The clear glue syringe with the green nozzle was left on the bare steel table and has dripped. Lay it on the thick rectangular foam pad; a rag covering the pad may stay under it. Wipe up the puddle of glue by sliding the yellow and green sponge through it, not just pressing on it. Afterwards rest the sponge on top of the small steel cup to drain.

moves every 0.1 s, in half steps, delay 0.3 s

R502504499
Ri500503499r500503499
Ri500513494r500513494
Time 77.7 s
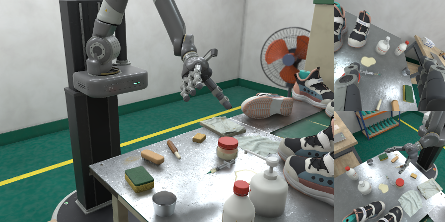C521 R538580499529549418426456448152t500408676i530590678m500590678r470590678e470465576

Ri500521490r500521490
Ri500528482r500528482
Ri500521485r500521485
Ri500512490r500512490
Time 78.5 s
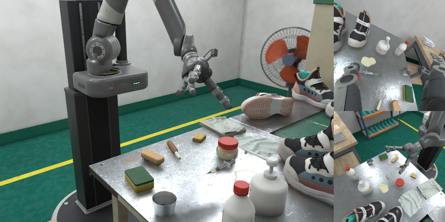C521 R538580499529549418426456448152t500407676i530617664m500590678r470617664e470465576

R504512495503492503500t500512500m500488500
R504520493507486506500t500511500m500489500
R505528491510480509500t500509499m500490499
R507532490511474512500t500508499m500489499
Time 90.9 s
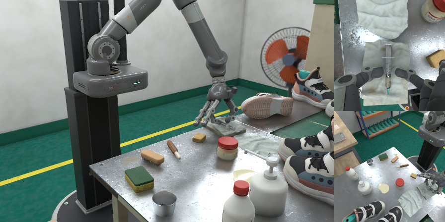C521 R564632570512594467413494451026t500474658i530625657m500524660r470625657e503490609

R502462499
R503474497500500500500
R502486499
R502496499
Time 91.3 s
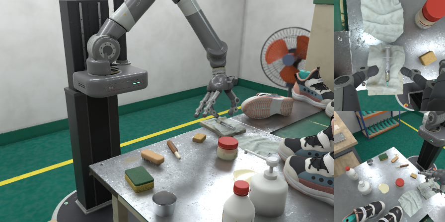C521 R564622570512594467413494451056t500460665i530625657m500540669r470625657e497484610

hold
Rt500499500
hold
Rt500497502i500499501m500502501r500499501
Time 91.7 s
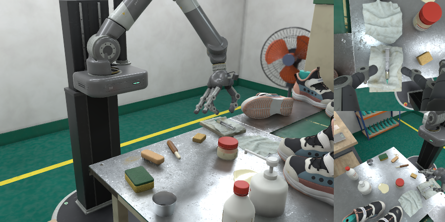C521 R565619570512594467413494451059t500458667i530625657m500540669r470625657e494482609

Rt500487508i500492507m500509505r500492507
Rt500469512i500480515m500530511r500481514
Rt500457508i500472518m500543508r500471518
Rt500462502i500474515m500540503r500477514
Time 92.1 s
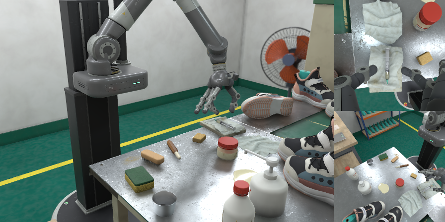C521 R565619570512594467413494451061t500456667i530624657m500541670r470625657e494482609

Ri500482509m500523499r500482509
Rr500491504
Rt500496499
hold
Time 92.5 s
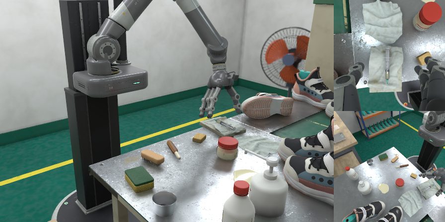C521 R565619570512594467413494451148t500414677i530597675m500585679r470598675e494482609

R496502493t500507500i500492500m500493500r500492500
R487502481t500512500i500487500m500488500r500488500
R477502466498500499500t500512500r500489500
R463502449498502499500t500509499i500489499m500490499r500489499
